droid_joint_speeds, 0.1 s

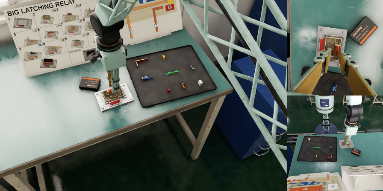R joints -15 55 94 0 31 -76, 843 215 62, 0 0 -100, 100 1 0, 27. Torso joints 236. Camera 134 393 975, 54 -24 -81, -38 -92 2

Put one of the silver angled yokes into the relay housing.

[0.00, 0.02, -0.01, 0.00, -0.01, 0.00, 0.87, 0.000]
